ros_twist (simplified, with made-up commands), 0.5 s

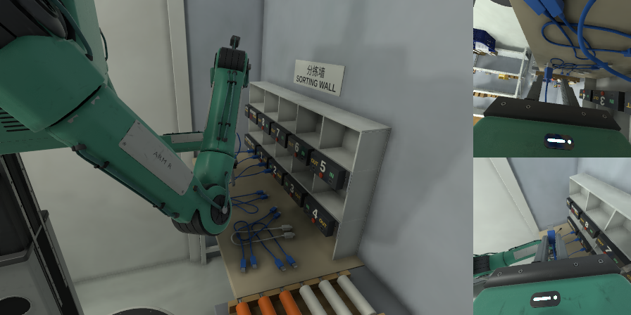R 501 194 464, 26 87 -42, 96 -28 0, 15. L 491 181 100, -10 -82 -56, 99 -11 -1, 38. Base. Camera 216 -633 605, 33 85 -42, 93 -36 1

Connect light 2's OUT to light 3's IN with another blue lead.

right_twist: {linear: {x: 0.000, y: 0.000, z: 0.000}, angular: {x: 0.00, y: 0.00, z: 0.00}}
right_gripper: {position: 0.000}
left_twist: {linear: {x: -0.006, y: -0.022, z: -0.018}, angular: {x: -0.13, y: 0.09, z: -0.53}}
left_gripper: {position: 0.038}
cmd_vel: {linear: {x: 0.000, y: 0.000}, angular: {z: 0.000}}
